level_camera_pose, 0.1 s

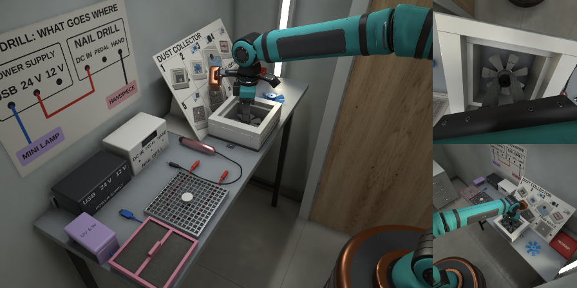R 95 564 860, 0 100 0, -10 0 -99, 23. Camera 621, -1 63 78, 100 1 0
R524641465500600500490500401023

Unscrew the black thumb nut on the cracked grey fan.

R524641465500600500549500413000
